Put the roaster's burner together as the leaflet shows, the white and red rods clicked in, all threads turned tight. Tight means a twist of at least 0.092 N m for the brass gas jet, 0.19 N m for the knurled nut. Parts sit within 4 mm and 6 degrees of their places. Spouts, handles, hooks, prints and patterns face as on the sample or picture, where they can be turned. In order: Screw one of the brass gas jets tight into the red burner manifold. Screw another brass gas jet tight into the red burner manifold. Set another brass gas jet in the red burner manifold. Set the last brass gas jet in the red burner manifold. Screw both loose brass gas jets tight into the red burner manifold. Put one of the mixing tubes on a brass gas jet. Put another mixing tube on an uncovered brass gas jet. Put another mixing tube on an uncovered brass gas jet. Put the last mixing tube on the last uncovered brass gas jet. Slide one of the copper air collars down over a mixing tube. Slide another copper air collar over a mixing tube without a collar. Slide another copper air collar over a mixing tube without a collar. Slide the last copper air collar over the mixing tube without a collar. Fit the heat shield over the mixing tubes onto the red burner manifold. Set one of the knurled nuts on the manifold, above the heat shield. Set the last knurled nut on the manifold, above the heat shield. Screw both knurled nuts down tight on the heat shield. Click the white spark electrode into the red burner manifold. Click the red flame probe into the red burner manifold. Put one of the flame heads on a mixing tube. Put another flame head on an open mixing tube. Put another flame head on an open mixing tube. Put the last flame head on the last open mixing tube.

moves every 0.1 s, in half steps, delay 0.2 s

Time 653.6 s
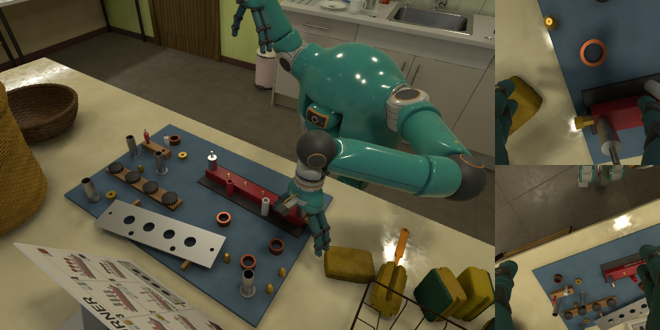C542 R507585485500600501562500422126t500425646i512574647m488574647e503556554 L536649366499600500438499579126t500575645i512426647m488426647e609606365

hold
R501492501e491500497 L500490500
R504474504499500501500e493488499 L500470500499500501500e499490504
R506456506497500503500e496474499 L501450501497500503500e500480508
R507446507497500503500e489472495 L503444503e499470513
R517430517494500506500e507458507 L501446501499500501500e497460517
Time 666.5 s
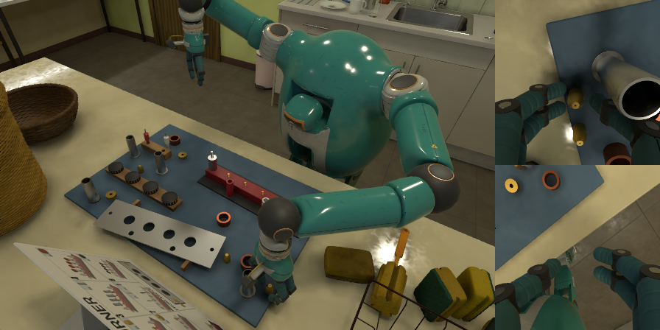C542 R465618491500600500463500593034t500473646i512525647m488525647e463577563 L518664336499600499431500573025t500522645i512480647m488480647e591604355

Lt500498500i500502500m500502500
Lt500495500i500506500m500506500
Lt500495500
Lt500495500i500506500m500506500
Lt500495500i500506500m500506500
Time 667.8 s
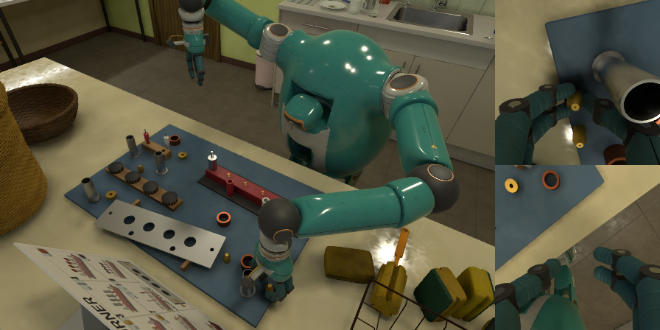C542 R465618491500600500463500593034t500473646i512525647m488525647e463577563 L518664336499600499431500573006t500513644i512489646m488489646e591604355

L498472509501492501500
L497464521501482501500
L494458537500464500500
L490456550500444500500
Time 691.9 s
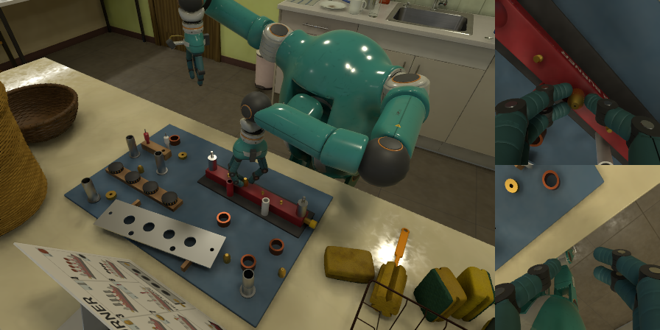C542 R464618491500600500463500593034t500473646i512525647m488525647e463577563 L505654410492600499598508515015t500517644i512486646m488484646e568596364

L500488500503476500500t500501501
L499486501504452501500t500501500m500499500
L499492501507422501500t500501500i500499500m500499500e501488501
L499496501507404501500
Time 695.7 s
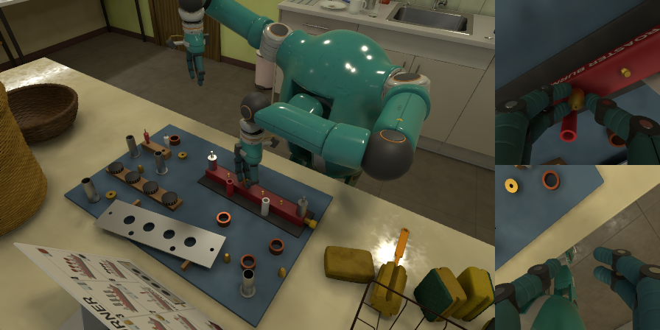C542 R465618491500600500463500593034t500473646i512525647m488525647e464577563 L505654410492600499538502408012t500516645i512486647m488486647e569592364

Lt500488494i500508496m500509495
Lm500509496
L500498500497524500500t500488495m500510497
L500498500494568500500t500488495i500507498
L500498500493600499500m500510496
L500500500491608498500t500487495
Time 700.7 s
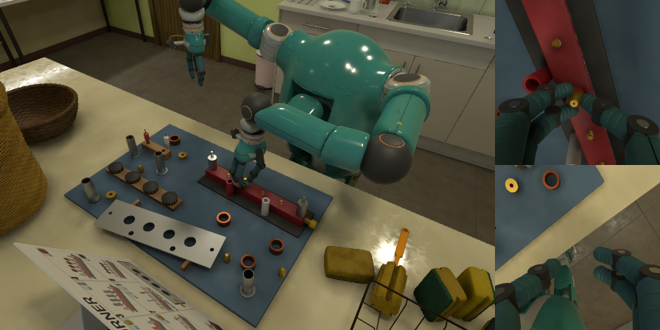C542 R465618491500600500463500593034t500473646i512525647m488525647e463577563 L505655410492600499583507556004t500511644i512487647m488494645e568594364

L496500502494578500500m500504498
L496498502496558499500t500484492i500517492
Lm500500499
L496498504i500518492m500498501
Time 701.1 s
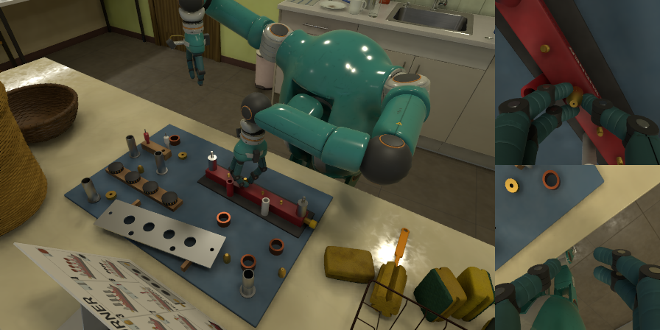C542 R465618491500600500463500593034t500473646i512525647m488525647e463577563 L505655410492600499593507536003t500511644i512487647m488495645e569595364

L496498504500502503500
Li500519491
hold
Lt500488495i500515494m500499500
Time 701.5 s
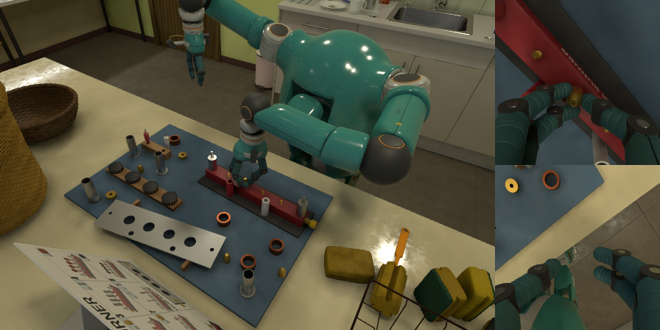C542 R465618491500600500463500593034t500473646i512525647m488525647e463577563 L505655409492600499598508519003t500511644i512486647m488496644e569595364

Lt500496498i500505498
Lt500501500i500499500
Lt500502500i500498500m500497500
Lt500503500i500497500m500495500
Lt500503500i500496500m500494501
L498498506t500508500i500494499m500483502
Li500496500m500481503
Lt500504501i500498500m500482502
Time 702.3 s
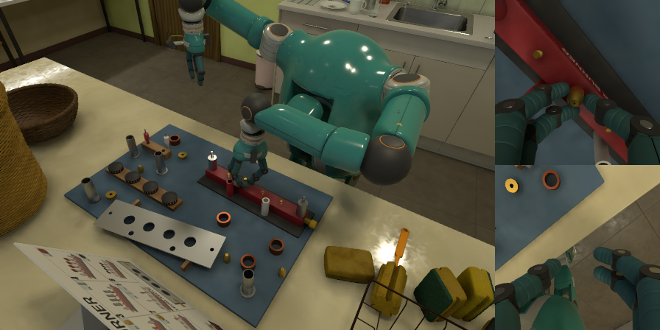C542 R465618491500600500463500593034t500473646i512525647m488525647e463577563 L505655409492600499598508518010t500515645i512483647m488494644e569595364

Lm500494501
Lm500500501
L499496499
L500490500
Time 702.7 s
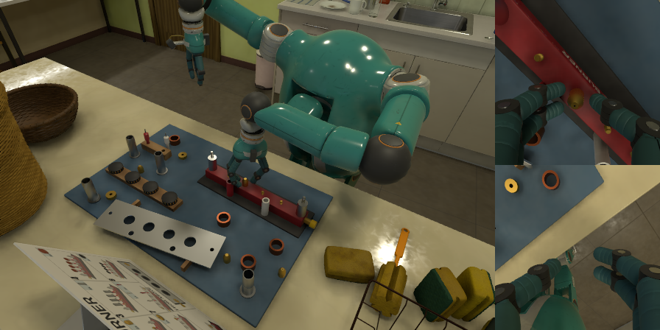C542 R464618491500600500463500593034t500473646i512525647m488525647e463577563 L505654410492600499598508518026t500522645i512479647m488478646e568595364

L500482500m500501500
L500474497500498500500
L498456487501486499500
L494444473503472497500
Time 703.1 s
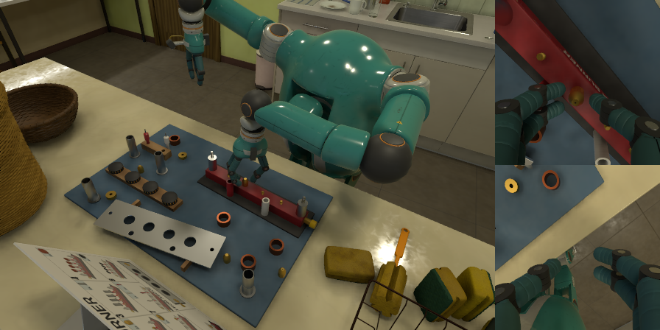C542 R464618491500600500463500593034t500473646i512525647m488525647e463577563 L505652410492600499598508518025t500521646i512479647m488479647e569594364

L488458441503456497500
L482480412504444496500
L480494396504438496500
L480500394503438497500e515496495
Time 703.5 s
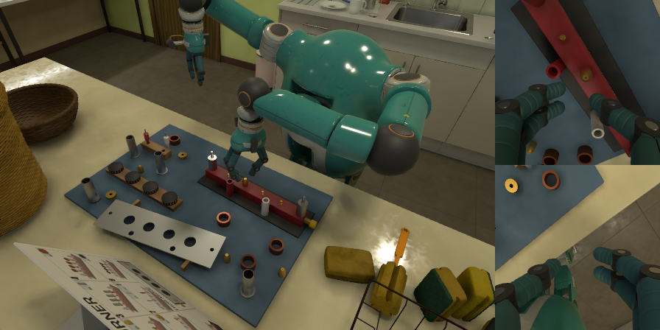C542 R465618491500600500463500593034t500473646i512525647m488525647e463577563 L503643403493600499592507538025t500521646i512479647m488479647e571589364

L480504396503438497500e508496497
L478506398503438497500
L480522402501440496500
L482532409500442497500
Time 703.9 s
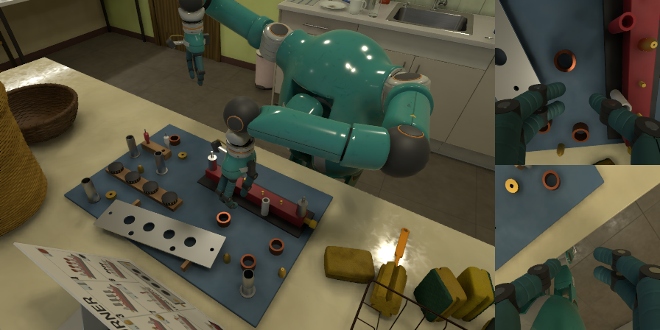C542 R465618491500600500463500593034t500473646i512525647m488525647e464577563 L499642380497600501565502576025t500521646i512479647m488479647e574588363

L486542429499450499500
L490544448499460499500
L492534466499472499500
L496522480499482499500
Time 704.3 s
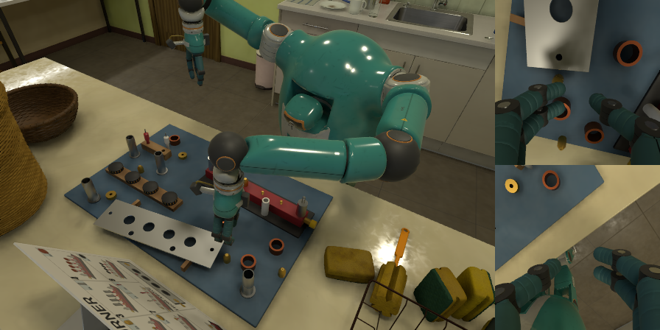C542 R464618491500600500463500593034t500473646i512525647m488525647e463577563 L495649361499600501527499596025t500521646i512479647m488479647e570592363

L498510490
L500504497500498500500
hold
hold
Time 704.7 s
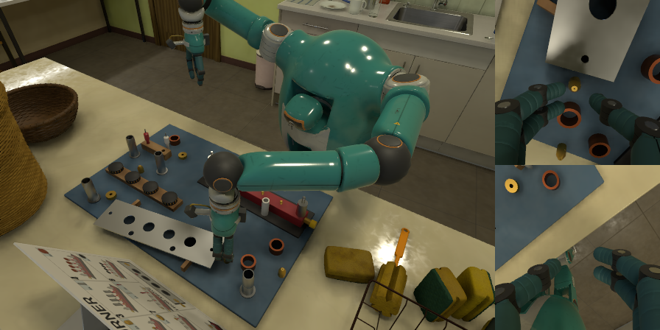C542 R464618491500600500463500593034t500473646i512525647m488525647e463577563 L494654356500600501512499599025t500521646i512479647m488479647e568595364

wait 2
L499510499
L499522499
L499534499499500501500
L499540499
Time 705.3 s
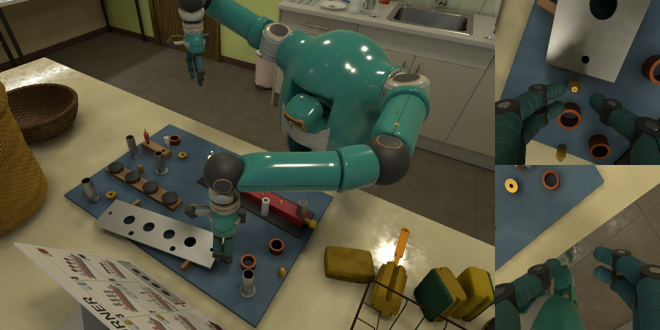C542 R465618491500600500463500593034t500473646i512525647m488525647e463577563 L494655356500600501512499599025t500521646i512479647m488479647e568596364

L500536500
L500522500
L500510500
hold
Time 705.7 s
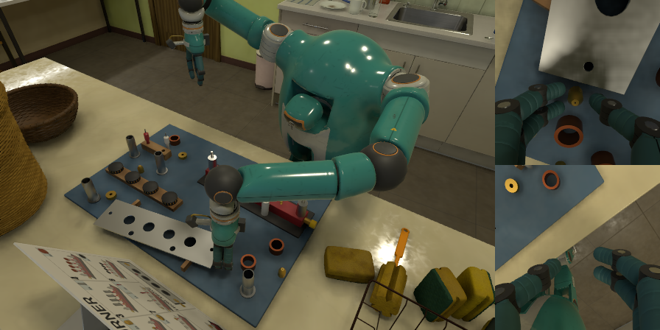C542 R465618491500600500463500593034t500473646i512525647m488525647e463577563 L494662355499600500512500599025t500521646i512479647m488479647e568599364

hold
hold
Lt500495500i500506500m500506500
hold
Lt500495500i500506500m500506500
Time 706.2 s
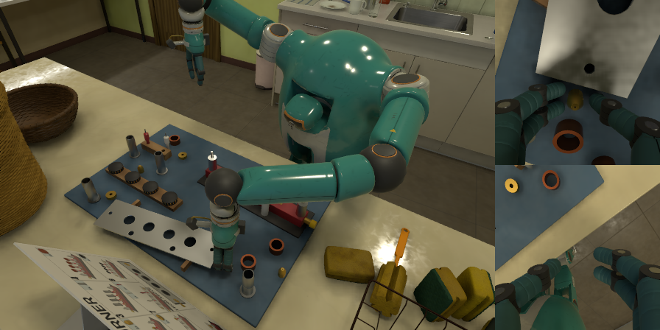C542 R465618491500600500463500593034t500473646i512525647m488525647e463577563 L494664355499600500512500599025t500521646i512479647m488479647e568600364

Lt500495500i500506500m500506500
Lt500495500i500506500m500506500
Lt500499499i500502499m500502499
Lt500495498i500504498m500505498
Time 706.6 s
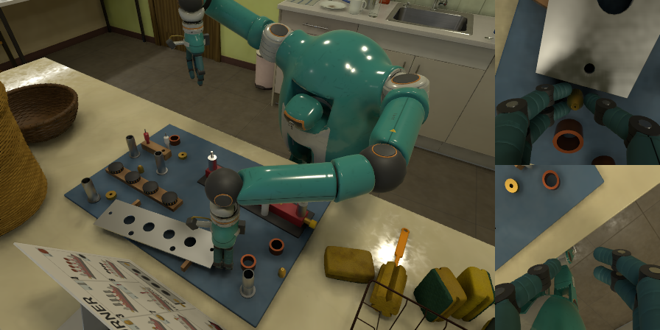C542 R465618491500600500463500593034t500473646i512525647m488525647e463577563 L494664355499600500512500599011t500515646i512487647m488486647e568600364

Lt500490495i500507496m500508496
Lt500487495i500509497m500510496
Lt500488495i500508497
L500496500
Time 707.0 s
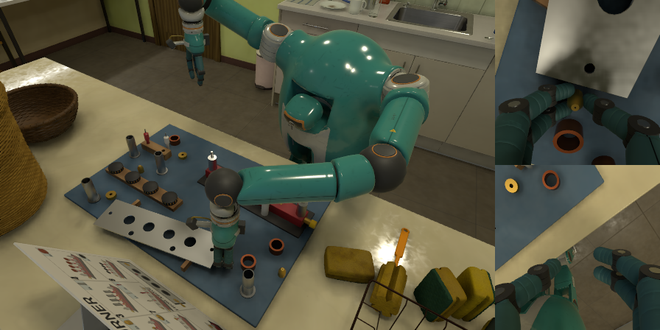C542 R465618491500600500463500593034t500473646i512525647m488525647e463577563 L494664355499600500512500599007t500513645i512489646m488488646e568600364

L500486500m500510496
L502472504500494500500
L506462511500482500500
L510456519500464500500
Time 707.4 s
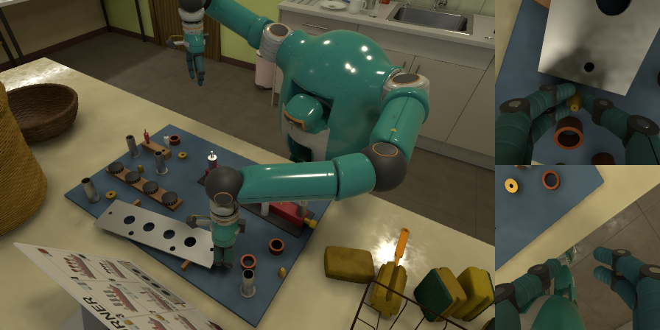C542 R464618491500600500463500593034t500473646i512525647m488525647e463577563 L494662355499600500512500599006t500512645i512490646m488488646e568599364

L513452528500444500500
L516454533500430500500
L519460539500426500500
L522466544500424500500
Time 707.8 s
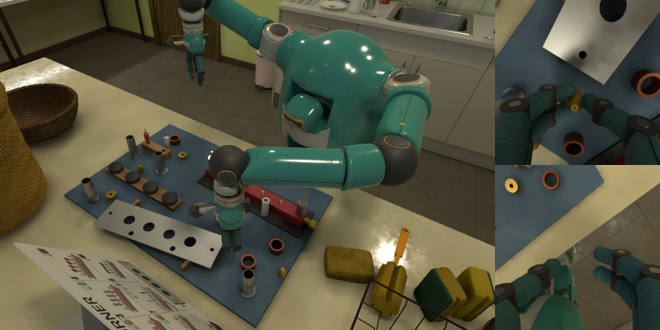C542 R465618491500600500463500593034t500473646i512525647m488525647e463577563 L496652360499600500479500598006t500512645i512490646m488488646e571594363

L524474551500424500500
L526484552503424500500e520478496
L526492552503424500500
L526496555500422500500
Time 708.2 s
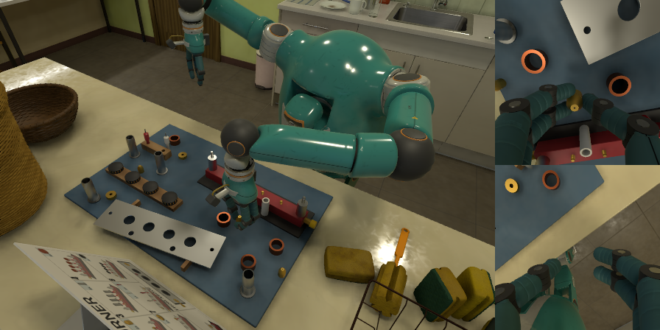C542 R465618491500600500463500593034t500473646i512525647m488525647e463577563 L501645371499600500430499571006t500512645i512490646m488488646e576589361

L527500556500422500500
L527500554501424499500
L527502554501424499500
L527504554500424500500
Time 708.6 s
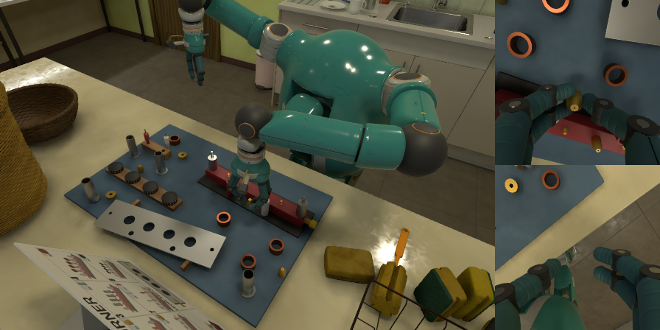C542 R464618491500600500463500593034t500473646i512525647m488525647e464577563 L507644383499600500402499521006t500512645i512490646m488488646e579586361

L524504554501426501500
L523506550503432500500e500486503
L521508543501440499500
L516508530501454499500
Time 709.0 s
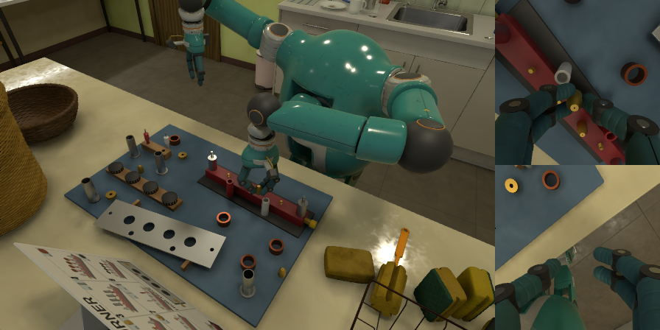C542 R465618491500600500463500593034t500473646i512525647m488525647e464577563 L513645394498600500406499466006t500512645i512490646m488488646e580584361

L510504522500470500500
L505504512500482500500
L502502504
hold
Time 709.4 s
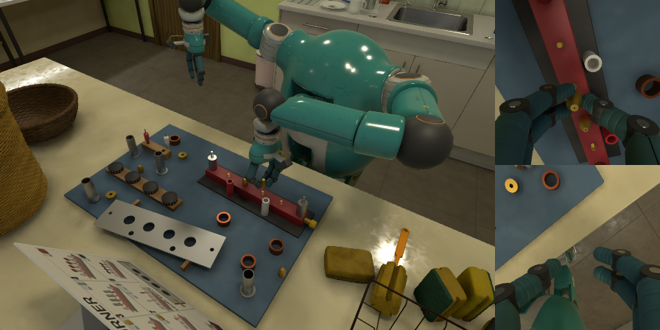C542 R465618491500600500463500593034t500473646i512525647m488525647e463577563 L516647401499600500420499440006t500512645i512490646m488488646e580582361

hold
L500510500
L500518500
L500520500
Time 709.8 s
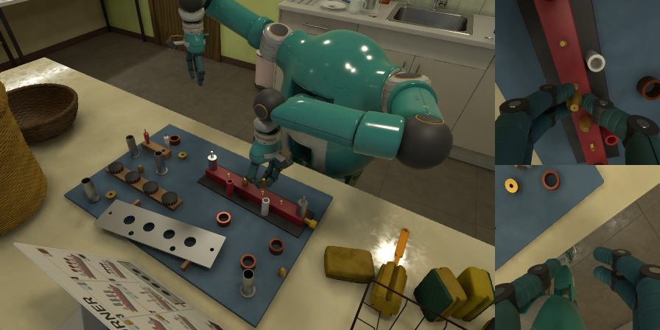C542 R465618491500600500463500593034t500473646i512525647m488525647e463577563 L516647401499600500421499438006t500512645i512490646m488488646e580582361

L499518499
L499514499
L500510500
L500510500
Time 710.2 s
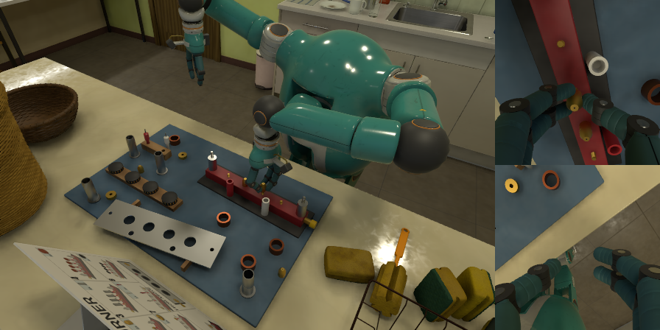C542 R465618491500600500463500593034t500473646i512525647m488525647e463577563 L516652401499600500421499438006t500512645i512490646m488488646e579584361

L500512500
L500510500
L500506500
L500504500
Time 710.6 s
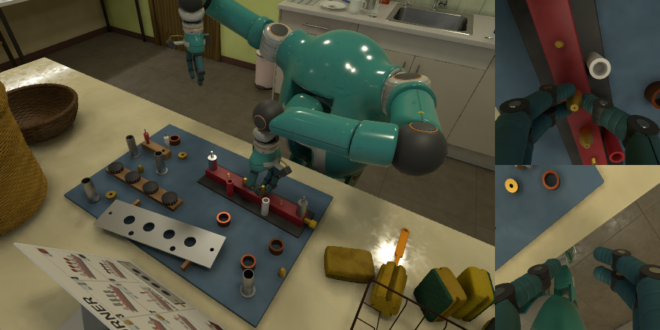C542 R465618491500600500463500593034t500473646i512525647m488525647e464577563 L516654401499600500421500438006t500512645i512490646m488488646e579585361

hold
hold
L500502500499544499500
L499502501494590498500
L499502504494606495500e488500505
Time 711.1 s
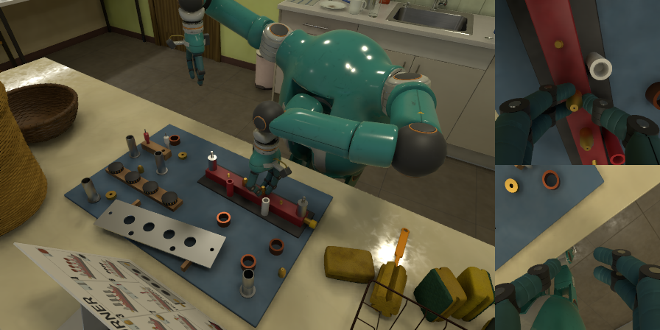C542 R465618491500600500463500593034t500473646i512525647m488525647e464577563 L516655401499600500421499438006t500512645i512490646m488488646e579586361

L500502503494608495500
L500500503495608493500
L502500504497608492500
L503502503499608492500
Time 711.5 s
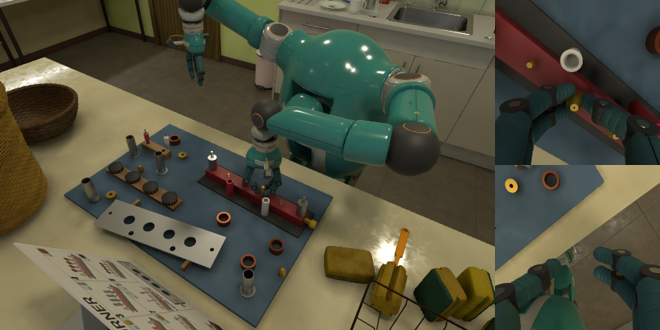C542 R464618491500600500463500593034t500473646i512525647m488525647e464577563 L516655401500600496400501507006t500512645i512490646m488488646e577586362

L503502503501608493500e499500501
L503500503501608493500
L504500501501608493500
L503500500502608491500
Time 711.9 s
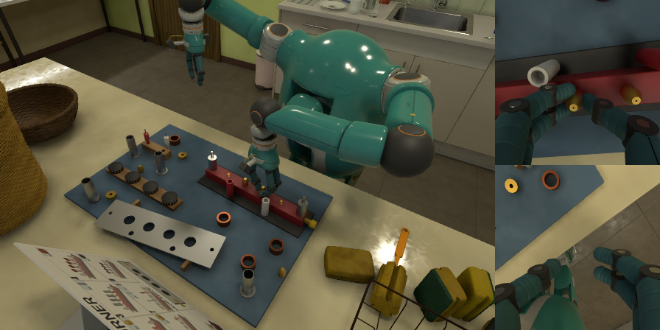C542 R464618491500600500463500593034t500473646i512525647m488525647e464577563 L516655402501600493437506577006t500512645i512490646m488488646e575587362

L504500498502608491500
L504500498501608493500
L504500498501608493500e504500498
L504500498502608491500
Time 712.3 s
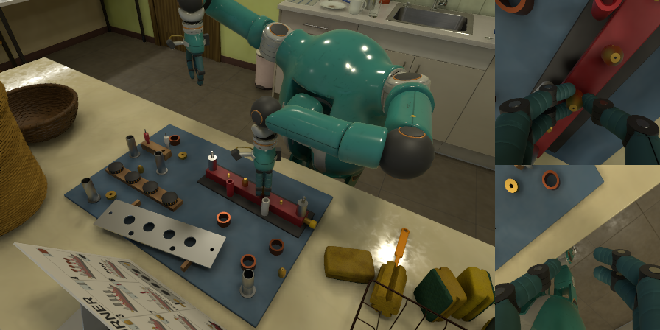C542 R464618491500600500463500593034t500473646i512525647m488525647e464577563 L516655402502600493503507600006t500512645i512490646m488488646e575589362

L503500497502608491500
L503500497502608491500
L503500497501608493500
L501500496501608493500e503498497
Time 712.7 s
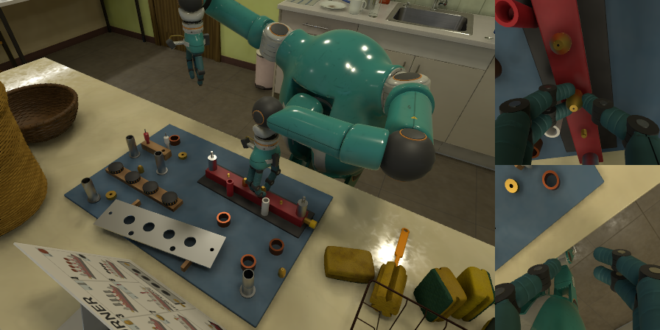C542 R464618491500600500463500593034t500473646i512525647m488525647e464577563 L517655402501600493581503558006t500512645i512489646m488488646e576590361

L501500496502600491500
L501500496501562496500
L500500497501522499500
hold
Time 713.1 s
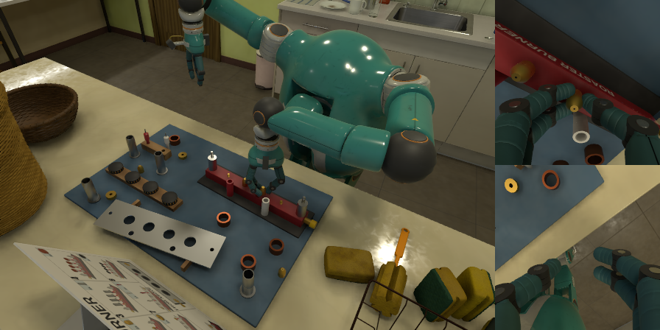C542 R464618491500600500463500593034t500473646i512525647m488525647e463577563 L517655402501600493598498483006t500512645i512489646m488488646e576590361

hold
Lt500492497i500505498m500508497
Lt500497499i500502499m500503499
Lt500501500i500499500m500499500
Lt500502500i500498500m500498500
Lt500503500i500497500m500497500
Lt500504500i500497500m500497500
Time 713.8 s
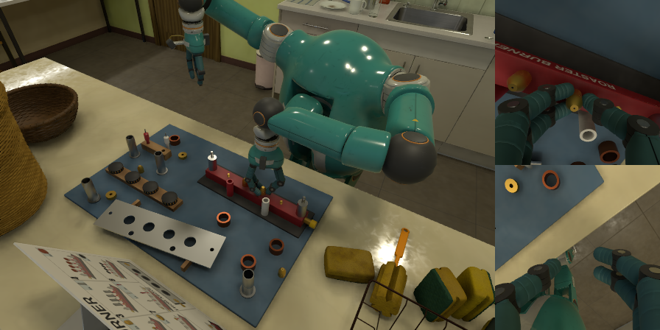C542 R465618491500600500463500593034t500473646i512525647m488525647e463577563 L517655401501600494596497473008t500513645i512488646m488487647e577591361

Lt500503500i500497500m500497500
hold
L500498500500498500500
L500492500499484501500i500499500
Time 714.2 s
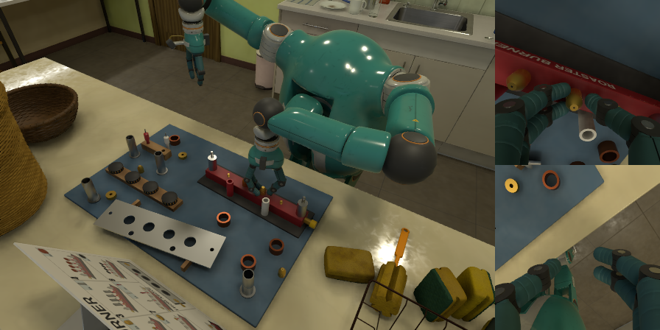C542 R465618491500600500463500593034t500473646i512525647m488525647e463577563 L517655401501600494596497473016t500517645i512484646m488484647e577591361

L500486500497466503500t500501500i500499500m500499500
L500488503499436504500
L499494501499410507500
L497498500496398507500e497490503
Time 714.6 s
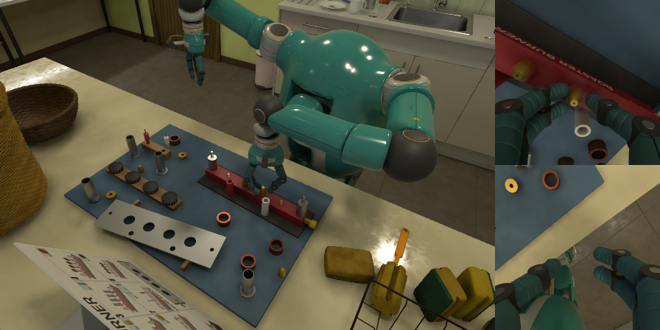C542 R465618491500600500463500593034t500473646i512525647m488525647e463577563 L517653401501600493600498492018t500517645i512483646m488483647e577590361

L499498501496396507500t500501501
L499498501498396509500
L499498501498396509500i500499501
L499498501498394509500e497488503
